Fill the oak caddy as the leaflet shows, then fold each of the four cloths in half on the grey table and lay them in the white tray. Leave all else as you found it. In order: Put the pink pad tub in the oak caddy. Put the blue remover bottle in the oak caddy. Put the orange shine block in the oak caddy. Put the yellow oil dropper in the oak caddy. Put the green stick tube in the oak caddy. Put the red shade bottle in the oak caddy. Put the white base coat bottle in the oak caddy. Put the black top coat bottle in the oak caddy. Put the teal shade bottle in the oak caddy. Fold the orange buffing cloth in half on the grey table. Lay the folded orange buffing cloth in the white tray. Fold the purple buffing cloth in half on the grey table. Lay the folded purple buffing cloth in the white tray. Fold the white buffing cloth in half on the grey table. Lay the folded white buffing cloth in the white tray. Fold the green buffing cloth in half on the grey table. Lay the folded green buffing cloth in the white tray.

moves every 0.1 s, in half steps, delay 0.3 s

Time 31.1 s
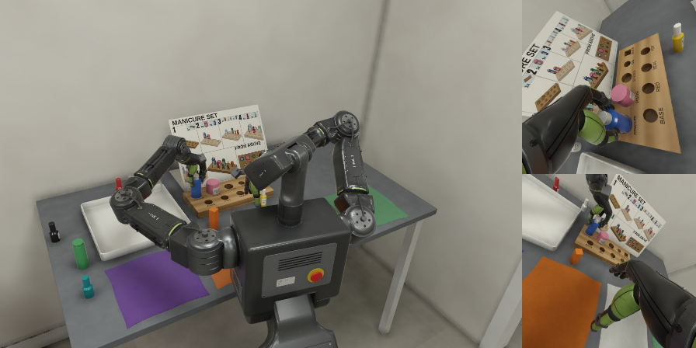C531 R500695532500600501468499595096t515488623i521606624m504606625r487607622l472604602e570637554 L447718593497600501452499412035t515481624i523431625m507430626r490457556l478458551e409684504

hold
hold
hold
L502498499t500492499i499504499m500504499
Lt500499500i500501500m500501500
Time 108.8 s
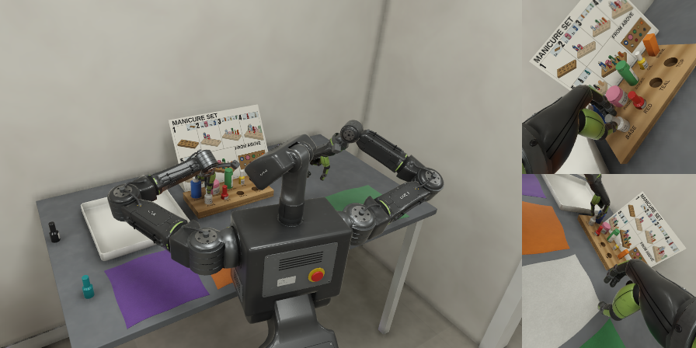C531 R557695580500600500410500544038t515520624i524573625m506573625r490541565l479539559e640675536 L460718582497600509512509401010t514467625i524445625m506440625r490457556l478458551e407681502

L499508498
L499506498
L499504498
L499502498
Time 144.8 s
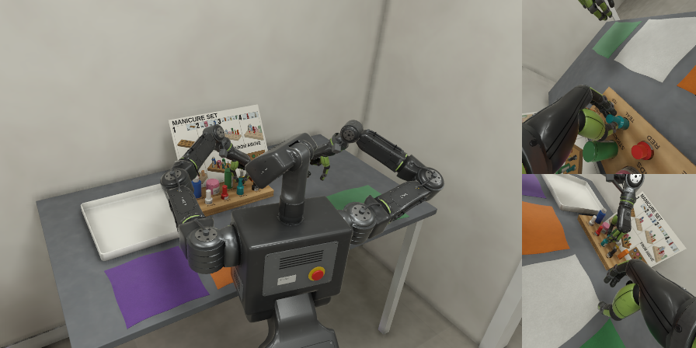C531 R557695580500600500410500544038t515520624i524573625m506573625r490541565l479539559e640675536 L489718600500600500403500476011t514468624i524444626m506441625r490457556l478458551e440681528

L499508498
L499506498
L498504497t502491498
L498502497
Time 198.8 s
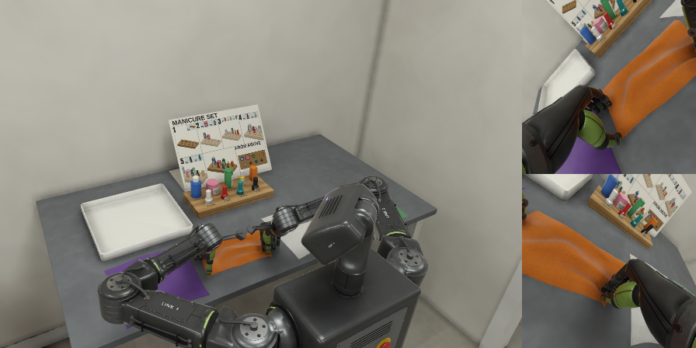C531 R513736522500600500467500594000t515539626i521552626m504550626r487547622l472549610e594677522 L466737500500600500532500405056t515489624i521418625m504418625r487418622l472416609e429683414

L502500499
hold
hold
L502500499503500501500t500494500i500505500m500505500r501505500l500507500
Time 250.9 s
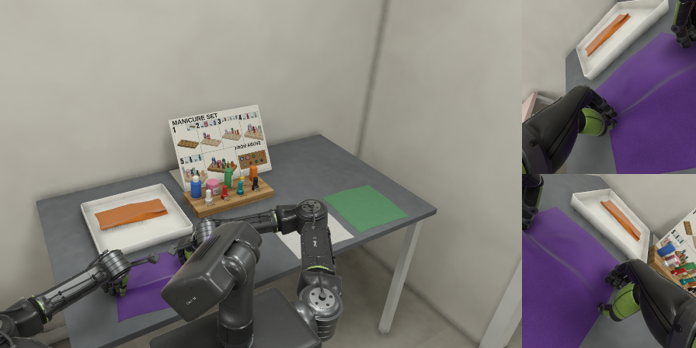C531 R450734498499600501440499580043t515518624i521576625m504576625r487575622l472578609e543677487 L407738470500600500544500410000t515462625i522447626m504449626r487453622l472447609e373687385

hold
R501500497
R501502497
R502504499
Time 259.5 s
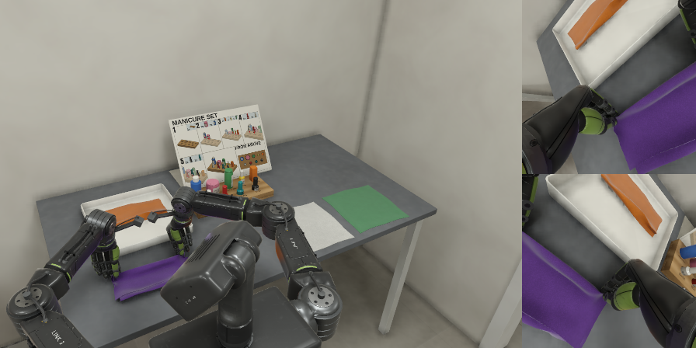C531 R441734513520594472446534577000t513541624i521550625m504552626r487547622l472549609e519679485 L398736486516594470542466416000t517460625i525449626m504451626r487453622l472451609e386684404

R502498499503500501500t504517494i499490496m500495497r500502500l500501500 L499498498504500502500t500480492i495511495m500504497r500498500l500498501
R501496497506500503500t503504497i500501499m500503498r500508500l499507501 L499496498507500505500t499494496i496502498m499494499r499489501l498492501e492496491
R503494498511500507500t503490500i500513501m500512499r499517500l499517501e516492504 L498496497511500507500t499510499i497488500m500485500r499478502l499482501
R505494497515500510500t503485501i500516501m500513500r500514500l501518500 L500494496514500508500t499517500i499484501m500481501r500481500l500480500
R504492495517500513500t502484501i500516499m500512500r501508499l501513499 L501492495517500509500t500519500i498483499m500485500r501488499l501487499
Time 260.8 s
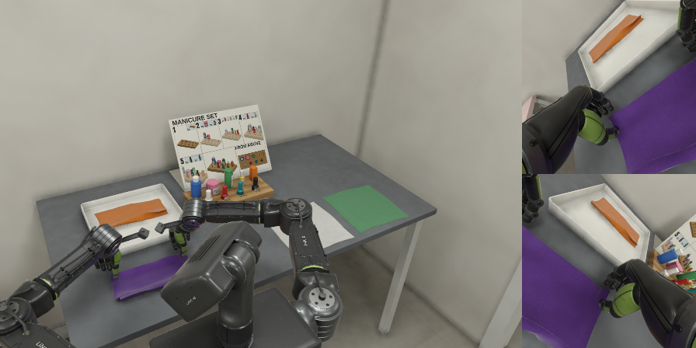C531 R441730513503600497442504582027t515526625i521568625m504568625r487568622l472570609e531677487 L398733485502600496545496411031t515476624i521431625m504430625r487430622l472429609e378684394

L502498499
Rt500495500i500505500m500505500r500506500l500505500 L502498499501500502500t500506500i500494500m500494500r500493500l501493500
R496500505504500502500t500490500i500510500m500510500r500510500l500510500e493496500 L499500505504500502500t500508500i500492500m500492500r500492500l501491500e500494504
R490502510506500503500t500491500 L494502510504500502500l500493500
R487506514i500505500m500505500 L492506514503500501500
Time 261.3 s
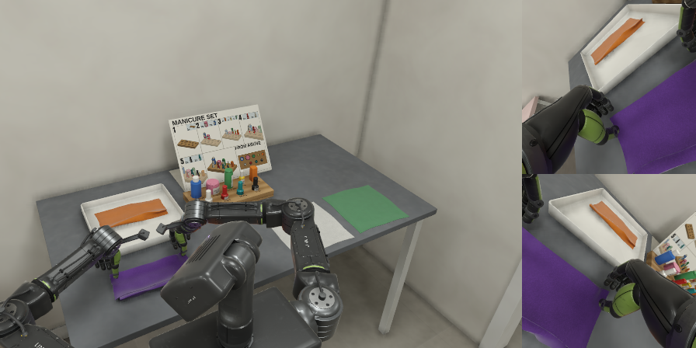C531 R441730513501600498442502582027t515526625i521568625m504568625r487568622l472570609e533676487 L398732485501600498545498411030t515476624i521431625m504430625r487430622l472429609e377684393

R490512515 L492510514
R495514512 L494514510
R499514505 L498514504
R500514500501500502500 L500514500
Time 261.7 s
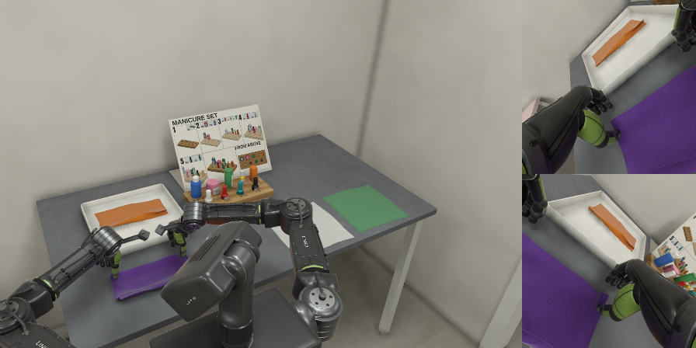C531 R440731515500600501442499582045t515517625i521577625m504577625r487578622l472580609e531676487 L397733487500600500545500411045t515483624i521423625m504423625r487423622l472420609e378684394

R499510498 L500510500
R502506499 L500508500
R502504499 L501504497
hold
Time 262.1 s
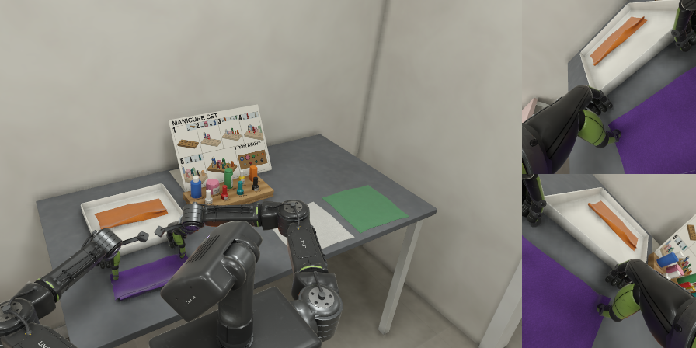C531 R439735517499600501442499582046t515516625i521577625m504577625r487578622l472580609e530679487 L396737489500600500545500411046t515483624i521423625m504423625r487423622l472420609e378686395

hold
hold
hold
R501500497
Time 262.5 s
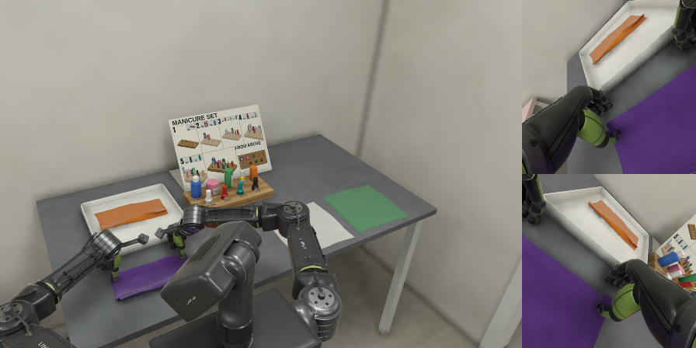C531 R439736517499600501442498582046t515516625i521577625m504577625r487578622l472580609e530679487 L396738489500600500545500411046t515483624i521423625m504423625r487423622l472420609e378686395

R502500496 L504498495
R503500494 L507498492
R505498493 L508498486
R506498490 L510498481
R507500489 L512498477
R507498489 L515498478
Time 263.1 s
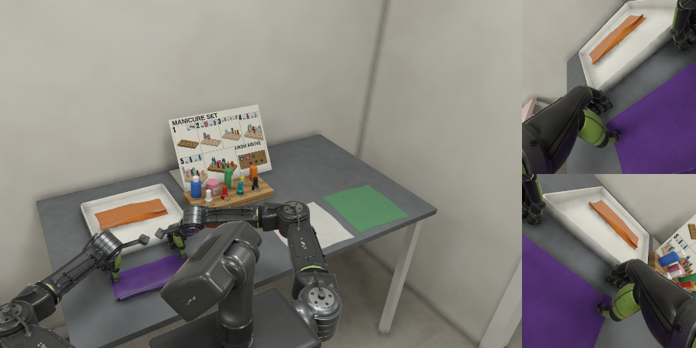C531 R439736516499600501442499582045t515517624i521577625m504577625r487578622l472580609e530679487 L397738488500600501545500411046t515483624i521423625m504423625r487423622l472420609e378686394

R507498489t500498499 L515498478
R507500489 L515500478
R507498492 L513500479
R507498492t500498500 L512498481
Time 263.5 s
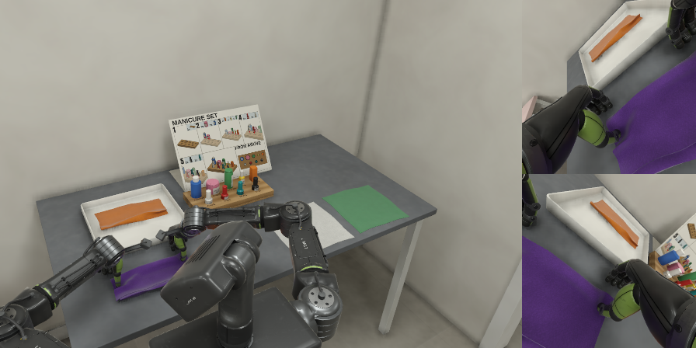C531 R440736514499600501442499582045t515518624i521577625m504577625r487578622l472580609e532679487 L399738484500600501545501411046t515483624i521423625m504423625r487423622l472420609e377687392

R505498493t500498501 L509498483
R503498494 L506498487
Lt500501501
hold
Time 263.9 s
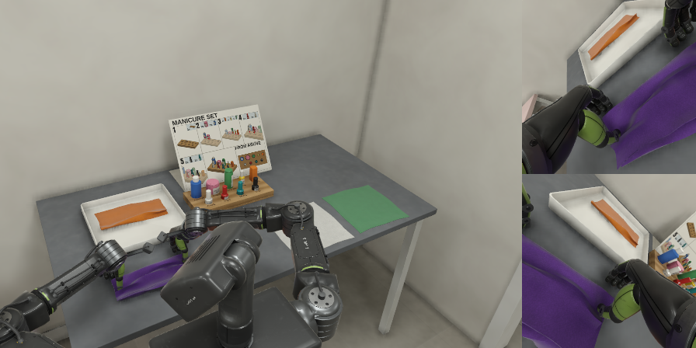C531 R441736513499600501442499582046t515516624i521577625m504577625r487578622l472580609e533679487 L402738479500600501545501411045t515483624i521423625m504423625r487423622l472420609e375687389

Lt500502501
hold
R501498497t500505500i500495500m500495500r500495500l500495500 Lt500495500i500505500m500505500r500506500l500505500
R501492497 L500492500t500494499
R500486500t500505500i500495500m500495500r500495500l500495500 L499486503i500505500m500505500l500505500
R501484502499500498500t500504500i500497500m500497500r500497500l500497500 L496482509i500501500m500501500r500504499l500506500
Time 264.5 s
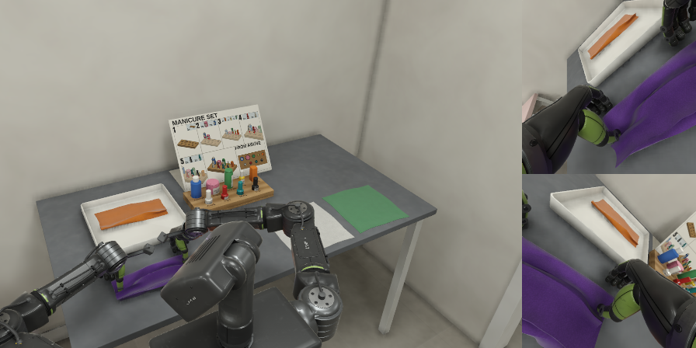C531 R441736512499600501442499582047t515516624i521577625m504577625r487578622l472580609e533679487 L402738478500600500545500411046t515483625i521423625m504423625r487423622l472420609e375687389

R500484500m500499500r500494500l500494500 L494482510500500500500t500491498i500504499m500502499r500504500
R498490501497500499500t501509498i500495499m500498499r500494500l500494500 L493488511t501484497i500508499m500504499e504486511
R497498502t500503500i500498500m500499500r500501500l501500500e493494500 L493498511497500499500t501482495i500509498m500505498r500502500l500502500e504492511
R499506503t500508499i500496500m500497500r500503500 L496506509t500507502i500498501m500500501r500498500l500497500
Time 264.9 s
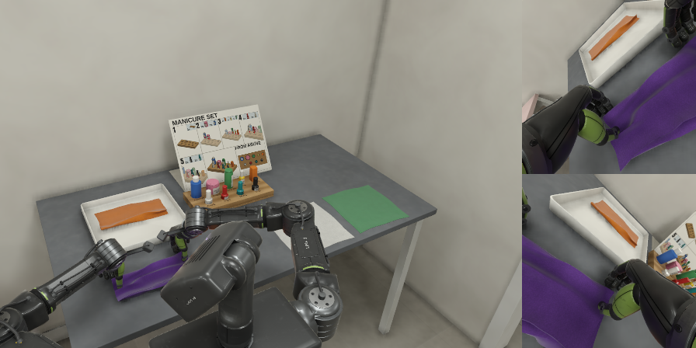C531 R441734512500600501442499582036t515521624i521571625m504572625r487572622l472574609e533678487 L402736479500600500545500411034t515477624i521428625m504428625r487429622l472427609e375686389

R500506500t499497501i500502501m500500501 L497510506t499513503
R503514498i500502500 L498516501m500498501
R502508499 L499510498500500500500r500499500
hold
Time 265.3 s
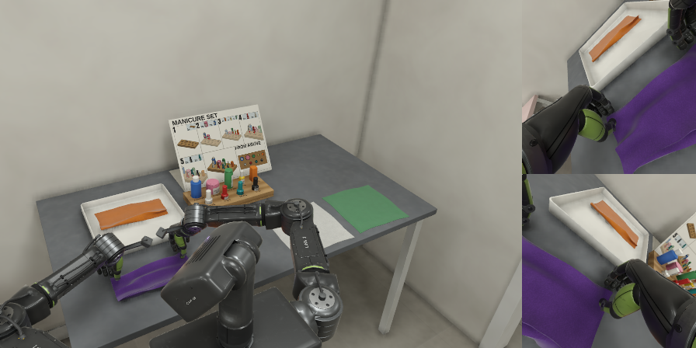C531 R441733513500600499442500582027t515527624i521568625m504570625r487570622l473571609e532677487 L400735482501600499545499411015t516463621i521435624m504432624r487432622l472430609e376685391

R501500497
Rt500499500 L502498499t500501500
Rt501498500
Rt501505500i500496500m500494500r500495500l500495500 Lt500495500i500505500m500505500r500506500l501505500
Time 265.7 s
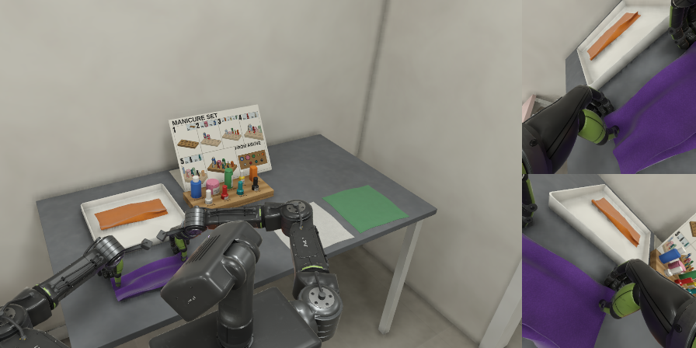C531 R441736513500600499442501582030t515524624i521570625m504570626r487571622l473572609e532678487 L400738482501600499545498411031t515476624i521430626m504430625r487429622l472427609e376686391

Rt500504500 Lt500496500
Rt500504500i500496500m500494500r500495500l500495500 Lt500496500i500506500m500505500r500506500l500505500
Rt500505500i500496500m500494500r500495500l500495500 Lt500496500i500506500m500505500r500506500l500505500
Ri500496500m500494500r500495500l500495500 Lt500496500i500506500m500505500r500506500l500505500
Rt500505500i500496500m500494500r500495500l500495500 Lt500496500i500506500m500505500r500506500l500506500
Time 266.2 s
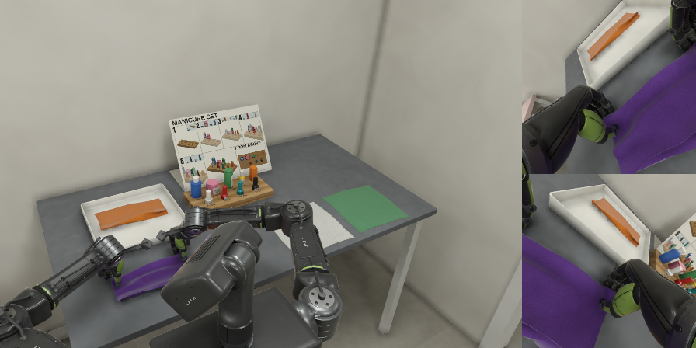C531 R441736513500600499442501582024t515527624i521567625m504565626r487566622l473568609e532678487 L400738482501600499545498411024t515473624i521434626m504434625r487435622l473431609e377686391

Rt500506500i500495500m500494500r500495500l500495500 Lt500496500i500506500m500505500r500506500l500505500
Rt500506500i500495500m500494500r500495500l500495500 Lt500496500i500507500m500505500r500506500l500506500
Rt500507499i500495500m500494499r500494500l500495500 Lt500495500i500507499m500505500r500506499l500506500
Rt500508499i500494500m500494499r500494500l500495500 Lt500495500i500508499m500505500r500506499l500506500
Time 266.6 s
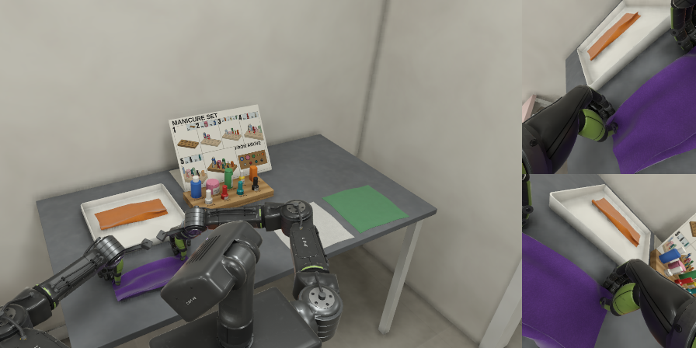C531 R441736513500600499442501582015t515530625i521562625m504558626r487561622l473562609e532678487 L400738482501600499545499411013t515469624i521441626m504440625r487442622l472438609e377686391

Rt500508499i500493499m500494499r500494500l500495500 Lt500494500i500508499m500505500r500506500l500506500
Ri500492499m500495500r500494500l500495500 Lt500493500i500508498m500505500l500506500
Rt501502500i499491499r500494500l500495500 Lt500492499i499503499m500505500r500503500l501505500
Rt501509497i499493498m500497498l500496500 Lt500494498i499505498m500501499
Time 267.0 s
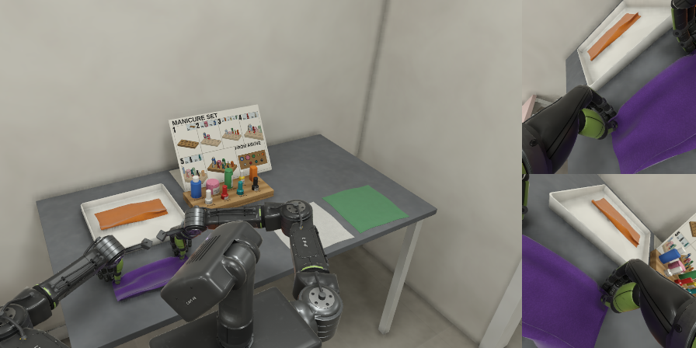C531 R441736513500600499442501582005t514535625i522558626m504551626r487553622l472555609e532678487 L400738482501600499545499411005t515466625i522446627m504446625r487449621l472445610e377686391

Rt502518495i499490496m501495497 Lt501487496i499509497m500503498
Rt502523492i499488495m501493497 Lt501481493i499513495m501505497
Lt502477492i498514495
Rm501491496 Lm501506497
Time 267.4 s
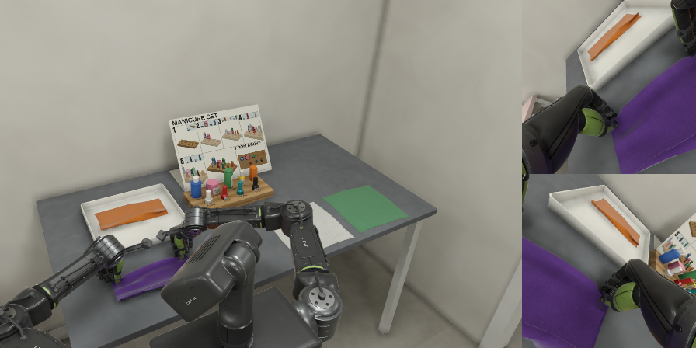C531 R441735513500600499442501582001t514536625i521554626m503550626r487547622l472550609e532678487 L400738482501600499545499411001t515465626i521448626m504449626r487453622l473451610e377686391

R502500499
Lm500506497
hold
hold
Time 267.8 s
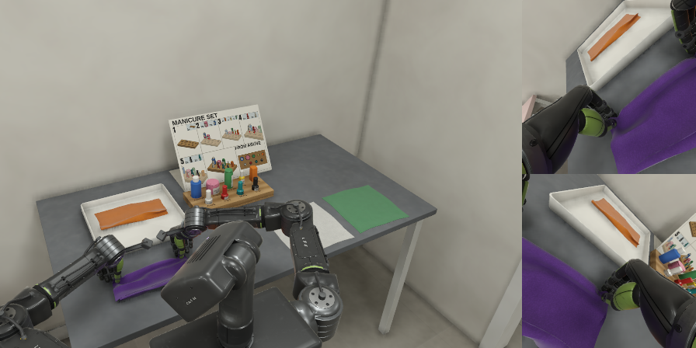C531 R441735513500600499442501582000t514538625i521554626m504551627r487547622l472549609e532678487 L400737483501600499545499411000t514462625i521449626m505449626r487453622l473451610e377686391

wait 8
R502498499t503523491i499488495m500491495 L500500496t503477491i499515494m500507497
R502494499 L500496496
R501488497 L500490496
R502482496i498488495 L501482495i493510495
R507476492 L503476494503498501500
R509472488 L506472490i494511495
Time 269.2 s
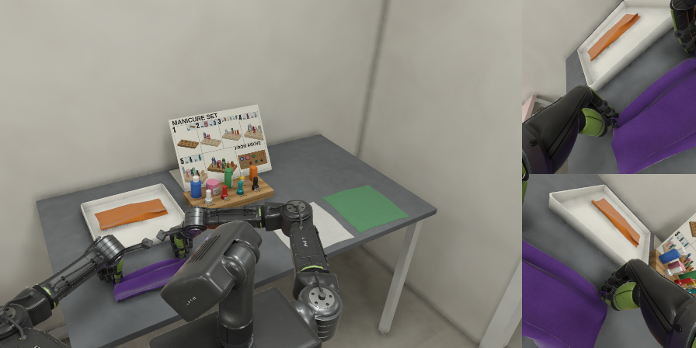C531 R441735513500600499442501582000t515538625i522553626m504551627r487547622l472549609e532678487 L400737482501600499545499411000t515462625i525451625m503450626r487453622l473451610e377686391

R512464484500498500500 L510462485500498500500i497515494
R513456479500496500500 L511454482500498500500
R515450478 L511450482
R514450476502498499500 L511450480500498500500
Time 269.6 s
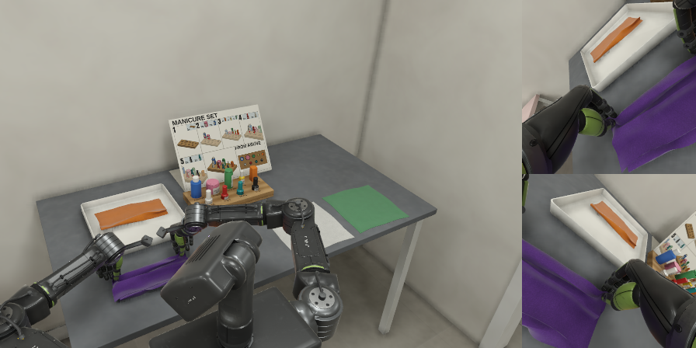C531 R442731511500600499442501582000t514538625i522552625m504551627r487547622l472549609e534676487 L401733481500600500546500411000t512460624i521449626m503450626r487453622l473451610e376684390

R512450477e511472496 L510450481e497472495
R511452480e509472495 L509450483e499468494
R510450481e509474495 L507450484
R510448481500502500500e504476495 L507450484500502500500
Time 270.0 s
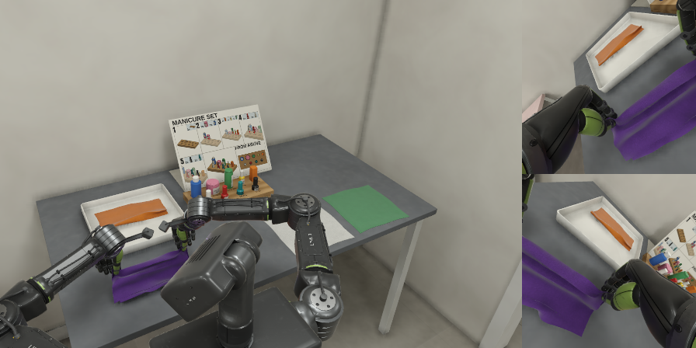C531 R444721507500600500441500581000t514538625i521552625m504551627r487546622l472549609e537672487 L403723477500600500547500412000t513461624i522450626m503450626r487453622l473451610e375680389

R505448481e501474495 L504448484
R502450480500502500500 L500448484500504500500
R497450479500502500500 L496450481
R491452477 L491452480
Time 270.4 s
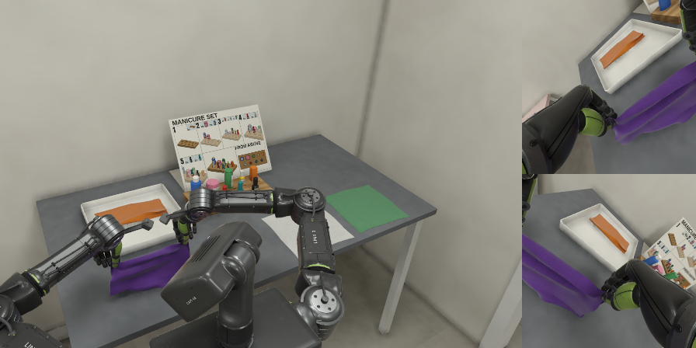C531 R447711503500600500441500581000t514538625i521552625m504551627r487546622l472549609e539666486 L404713474500600500547500412000t513461624i522450626m503450626r487453622l473451610e375674387

R488456479 L489458481
R487462482 L487466482
R490472487 L489472485
R492482491 L492480491
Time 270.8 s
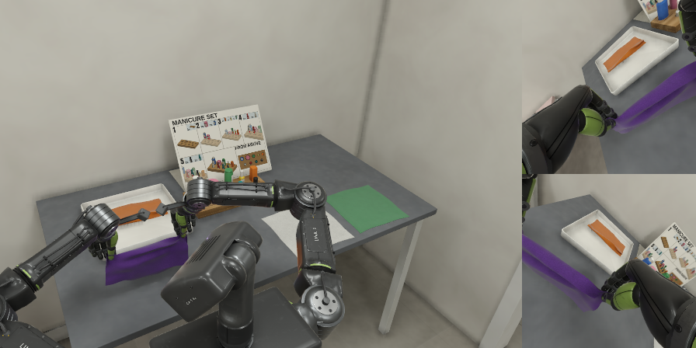C531 R446701498500600500442500582000t514538625i521552625m504551627r487546622l472549609e538661484 L403702471500600500546500411000t513461624i522450626m503450626r487453622l473451610e374669384

R497490495 L497490495
hold
hold
hold
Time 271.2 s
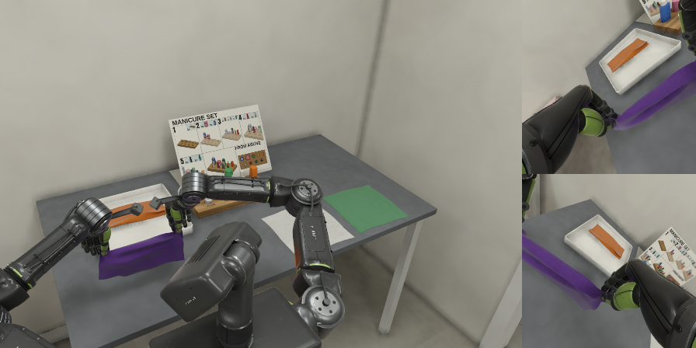C531 R444695495500600500442500582000t514538625i521552625m504551627r487546622l472549609e535658483 L401697468500600500546500411000t513461624i522450626m503450626r487453622l473451610e373667382

hold
hold
hold
hold
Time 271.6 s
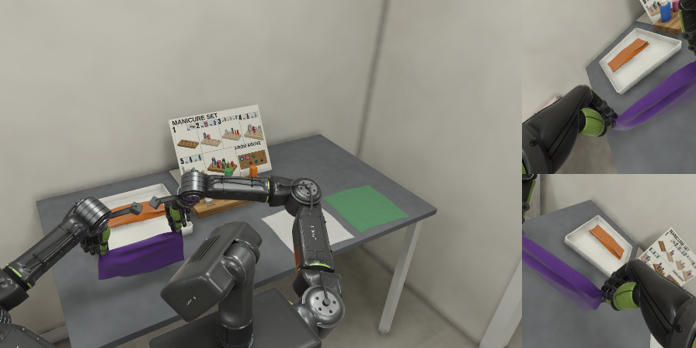C531 R443694495500600500442500582000t514538625i521552625m504551627r487546622l472549609e534658483 L401697468500600500546500411000t513461624i522450626m503450626r487453622l473451610e373667382

hold
hold
hold
hold
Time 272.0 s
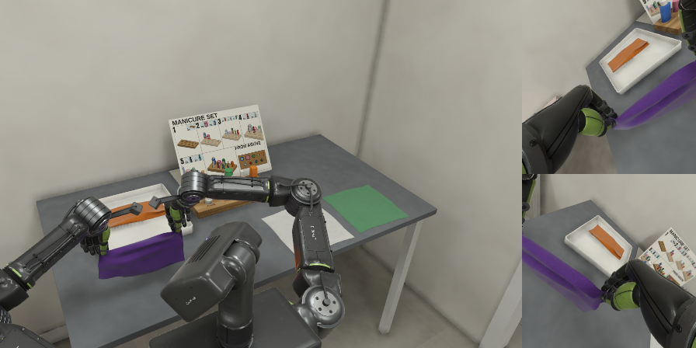C531 R443694495500600500442500582000t514538625i521552625m504551627r487546622l472549609e534658483 L401697468500600500546500411000t513461624i522450626m503450626r487453622l473451610e373667382

hold
hold
hold
hold
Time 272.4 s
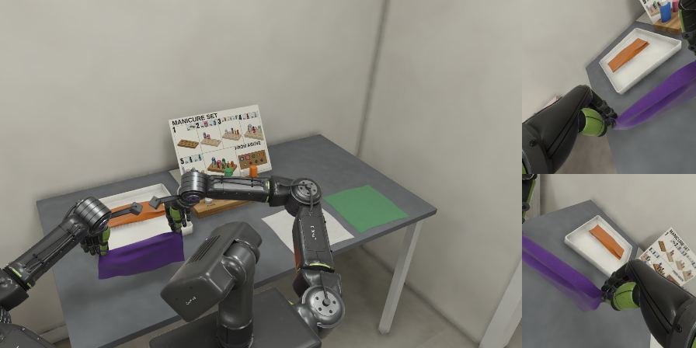C531 R443694495500600500442500582000t514538625i521552625m504551627r487546622l472549609e534658483 L401697468500600500546500411000t513461624i522450626m503450626r487453622l473451610e373667382

hold
hold
hold
hold
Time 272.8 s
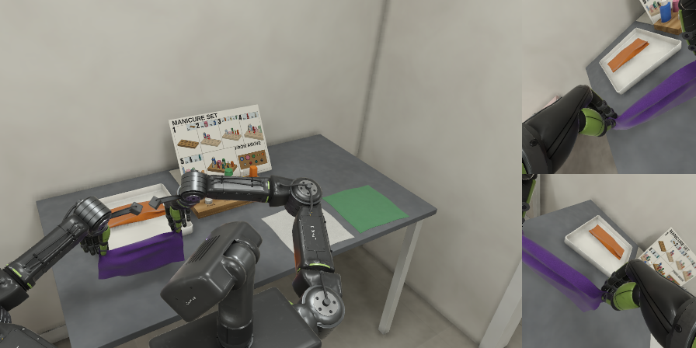C531 R443694495500600500442500582000t514538625i521552625m504551627r487546622l472549609e534658483 L401697468500600500546500411000t513461624i522450626m503450626r487453622l473451610e373667382

hold
hold
hold
hold
hold
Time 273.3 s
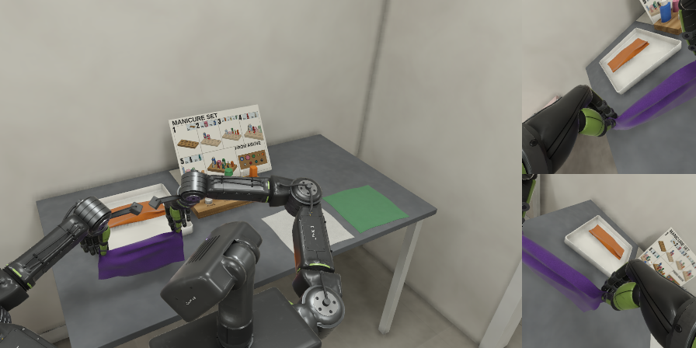C531 R443694495500600500442500582000t514538625i521552625m504551627r487546622l472549609e534658483 L401697468500600500546500411000t513461624i522450626m503450626r487453622l473451610e373667382

B504498500
B514495500
B525491500
B536487500
B544483500
B551480499
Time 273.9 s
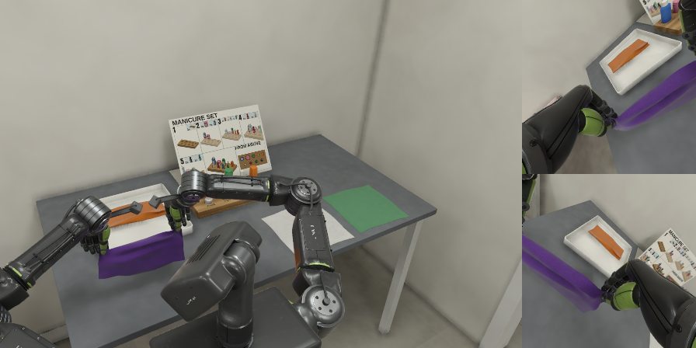C531 R443694496500600501442499581000t514538625i521552625m504551627r487546622l472549609e534658486 L400696469500600500546500411000t513461624i522450626m503450626r487453622l473451610e373667384

B554479499
B555479500
B554480500
B550481500
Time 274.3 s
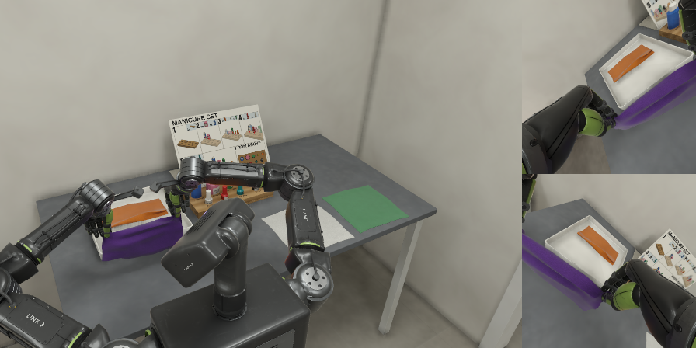C531 R439695517500600500442500582000t514538625i521552625m504551627r487546622l472549609e531658505 L397697489500600500546500411000t513461624i522450626m503450626r487453622l473451610e369667403

B544483500
B536487500
B526491499
B514495500
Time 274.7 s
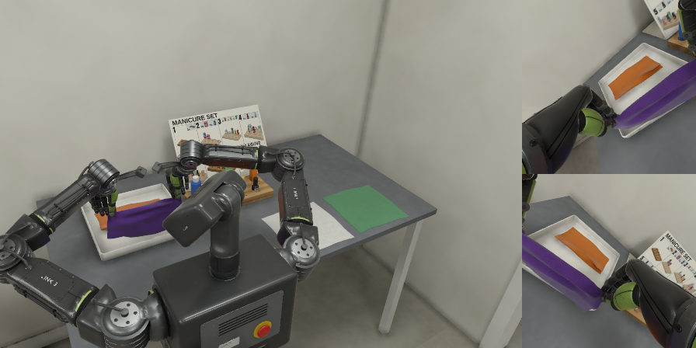C531 R436695539500600500442500582000t514538625i521552625m504551627r487546622l472549609e526657529 L393697511500600500546500411000t513461624i522450626m503450626r487453622l473451610e365667428

hold
hold
R500496496
hold
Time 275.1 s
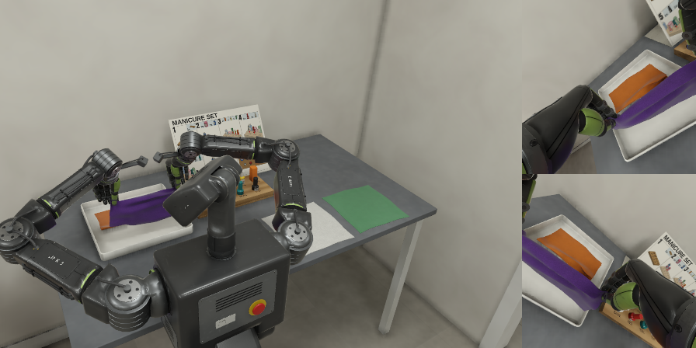C531 R433695554500600500442500582000t514538625i521552625m504551627r487546622l472549609e524657541 L390697527500600499545499411000t513461624i522450626m503450626r487453622l473451610e362667440

hold
hold
hold
hold
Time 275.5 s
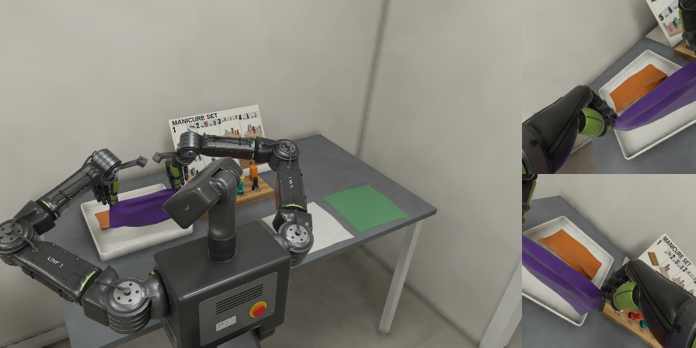C531 R433694553500600500442500582000t514538625i521552625m504551627r487546622l472549609e524657541 L390696525500600500546500411000t513461624i522450626m503450626r487453622l473451610e363667440

hold
hold
hold
R494500510501500502500 L493498508501500502500
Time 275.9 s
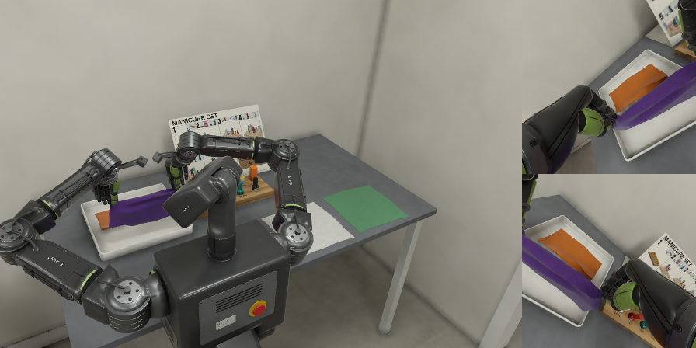C531 R433694553500600500442500582000t514538625i521552625m504551627r487546622l472549609e524657541 L390697526500600500546500411000t513461624i522450626m503450626r487453622l473451610e363667440

R484500521504500502500 L484500521504500502500
R473502534505500504500 L473502534506500503500
R467502542506500503500 L467502542506500503500
R466502545507500505500 L463500544506500503500
